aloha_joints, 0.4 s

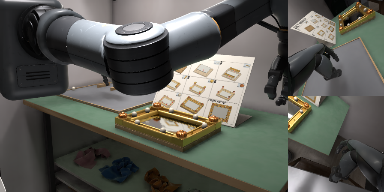R joints 4 82 13 100 84 -96 5, 454 -523 228, -43 -3 -90, 90 8 -43, 28, tips 17 16 108, 27 77 109, 6 44 74, -13 40 66. L joints 16 88 -22 98 118 -57 -52, 521 410 99, -1 -3 -100, -57 82 -2, 15, tips 17 -25 123, 25 -68 125, 6 -44 75, -13 -40 66. Torso joints 631. Base. Camera -112 -860 393, 53 81 -25, 84 -55 1
[0.275, 1.530, -0.388, 1.709, 2.054, -0.998, -0.909, 0.16, 0.017, -0.025, 0.123, 0.025, -0.068, 0.125, 0.006, -0.044, 0.075, -0.013, -0.040, 0.066, 0.074, 1.438, 0.224, 1.750, 1.474, -1.683, 0.093, 0.29, 0.017, 0.016, 0.108, 0.027, 0.077, 0.109, 0.006, 0.044, 0.074, -0.013, 0.040, 0.066, 0.631, 0.000, 0.000, 0.000]

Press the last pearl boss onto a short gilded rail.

[0.100, 1.724, -0.382, 1.641, 2.174, -0.729, -0.726, 0.16, 0.017, -0.024, 0.123, 0.026, -0.068, 0.125, 0.006, -0.044, 0.074, -0.013, -0.040, 0.067, 0.075, 1.440, 0.224, 1.750, 1.475, -1.684, 0.093, 0.30, 0.018, 0.015, 0.107, 0.027, 0.077, 0.109, 0.006, 0.044, 0.074, -0.013, 0.040, 0.067, 0.631, 0.000, 0.000, 0.000]
